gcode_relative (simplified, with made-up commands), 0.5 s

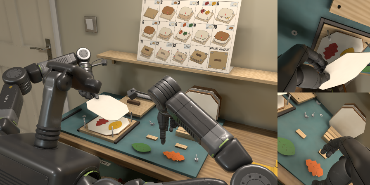R 433 -234 125, 0 0 -100, 99 17 0, 63, tips 15 8 124, 24 85 126, 6 86 125, -9 40 66, -21 39 59. L 540 144 134, -55 -81 -22, -3 -25 97, 0, tips 15 -41 125, 23 -54 125, 6 -52 125, -10 -43 56, -22 -42 51. Base. Camera -238 -512 578, 80 46 -39, 49 -87 -1

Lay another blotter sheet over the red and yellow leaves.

T1 G91 G1 X0.2 Y0.4 Z0.0 A0.0 B0.0 C0.0 S62.5
T2 G91 G1 X1.7 Y2.1 Z-49.5 A-1.6 B-1.9 C-1.1 S0.5
